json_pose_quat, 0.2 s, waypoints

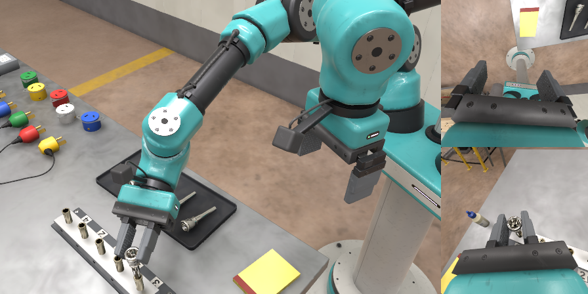R 876 104 127, 61 67 -43, 74 -67 -1, 26. L 612 230 305, 0 0 -100, 0 -100 0, 94. Camera 940 533 681, -36 -69 -63, -89 46 0
{"right": {"position": [0.876, 0.104, 0.127], "rotation": [0.221, -0.773, -0.339, -0.489], "gripper": 0.026}, "left": {"position": [0.612, 0.230, 0.305], "rotation": [0.000, 1.000, 0.000, 0.000], "gripper": 0.094}}

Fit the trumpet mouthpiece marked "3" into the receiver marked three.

{"right": {"position": [0.876, 0.104, 0.119], "gripper": 0.017}}
